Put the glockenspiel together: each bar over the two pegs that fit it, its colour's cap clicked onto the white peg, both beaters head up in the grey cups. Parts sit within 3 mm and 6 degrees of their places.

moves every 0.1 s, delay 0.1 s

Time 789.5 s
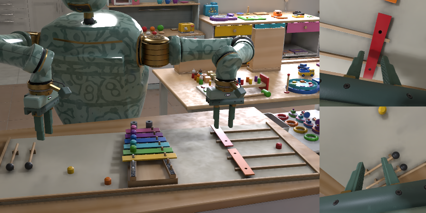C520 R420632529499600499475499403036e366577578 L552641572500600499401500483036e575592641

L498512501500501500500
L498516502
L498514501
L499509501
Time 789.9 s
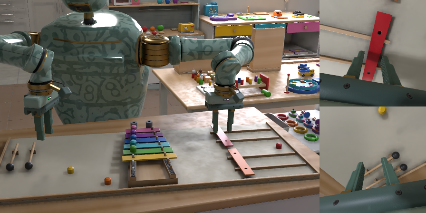C520 R420632529499600499475499403036e366577578 L551646573500600499401500484036e575592641

L500504501
hold
hold
L500499500500500500478
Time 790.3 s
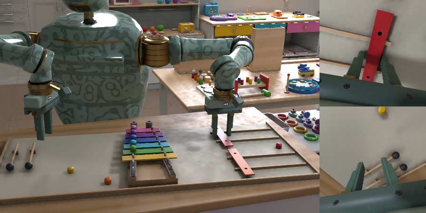C520 R420632529499600499475499403036e366577578 L551648573500600499401500484036e575592641

hold
hold
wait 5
L499499500
hold
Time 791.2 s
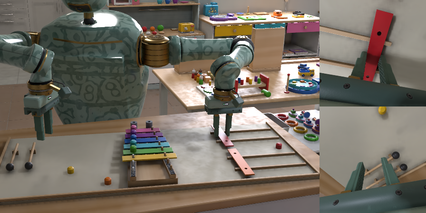C520 R420632529499600499475499403036e366577578 L551648573500600499401500484026e575592641

hold
L499500501
hold
L500498501
L500493500
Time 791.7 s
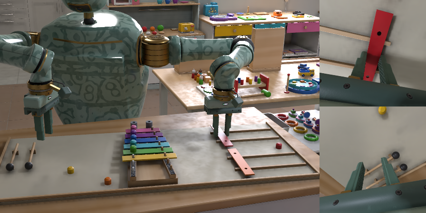C520 R420632529499600499475499403036e366577578 L550648573500600499401500484026e575592641

L498486498500499500500
L490482488500492500500
L480481475500484500500
L473481465501479500500
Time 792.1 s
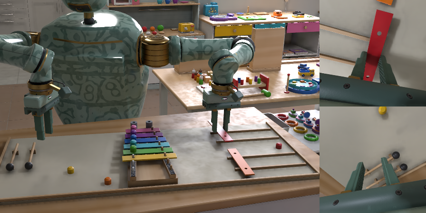C520 R420631529499600499475499403036e366577578 L547642569500600499403500476026e576591638

L469482461500476500500
L467483460500474500500
L468484461500474500500
L468485460500474500500e480500447
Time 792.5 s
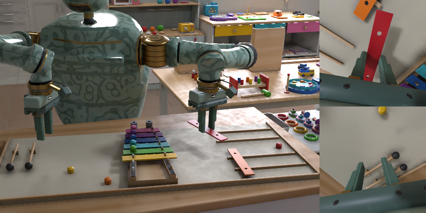C520 R420632529499600499475499403036e366577578 L535635552500600500418500443026e573592615

L467487459499474500500e477496451
L467492459499474499500
L467498459499473499500
L467502458499472500500
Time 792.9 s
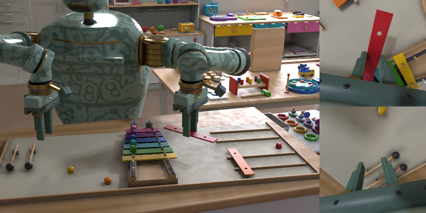C520 R420632529499600499475499403036e366577578 L521630534501600501446501416026e563592593

L467503458499473500500
L468504459499473500500
L468505459499473500500
L470506461498475500500
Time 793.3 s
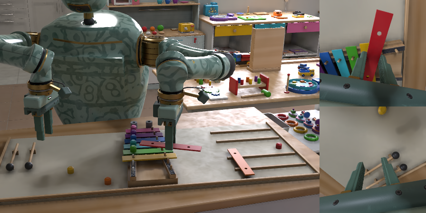C520 R420632529499600499475499403036e366577578 L506631515500600501484501401026e548590576

L473507465498477499500
L483509477498484499500
L492510488499492500500
L498507496
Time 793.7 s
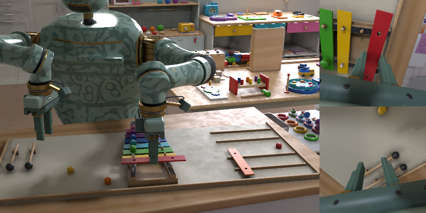C520 R420632529499600499475499403036e366577578 L496635502500600500512500401026e532590565

hold
L501499501499500500500
L501499501
hold
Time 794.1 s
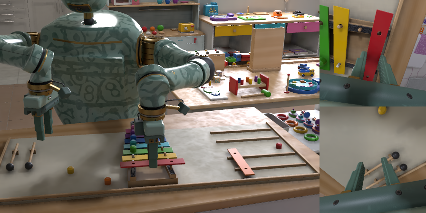C520 R420632529499600499475499403036e366577578 L496636502500600499513499401026e531591565

hold
L499501500
L499502499
L499504499
L500505500
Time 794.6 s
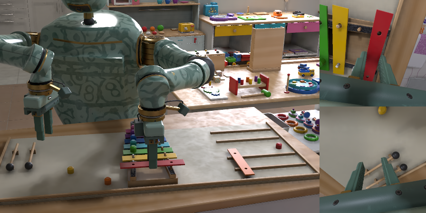C520 R420632529499600499475499403036e366577578 L496637501500600499513499401026e531591564

L500506501
L500506501
L500505501
L500504501
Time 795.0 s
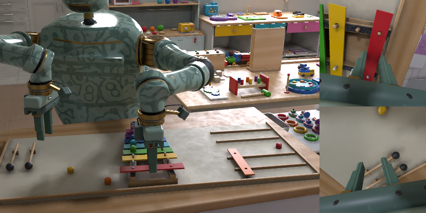C520 R420632529499600499475499403036e366577578 L496640501500600499513499401026e531593564

hold
hold
hold
L500500501500500500510
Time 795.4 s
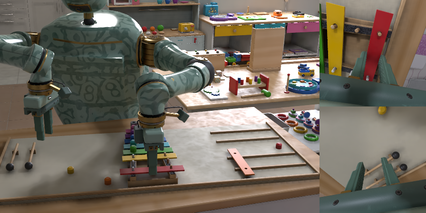C520 R420632529499600499475499403036e366577578 L496641501500600499513499401026e531594564

L500500501500500500507
hold
hold
L500495500
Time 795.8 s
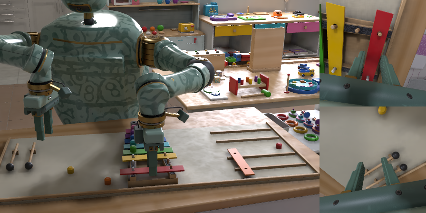C520 R420632529499600499475499403036e366577578 L496641501500600499513499401033e531594564

L500489500
L505483503500504500500
L515478507500510500500
L527480511500518500500
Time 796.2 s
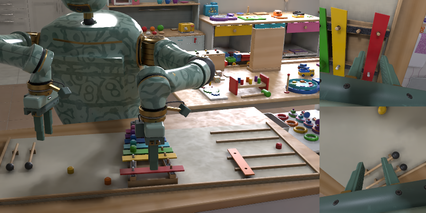C520 R420632529499600500475499403036e366577578 L498636502500600499509499400033e531592565

L537487515501525500500
L541493517501529500503
L542496518501530500500
L543498518500530500500
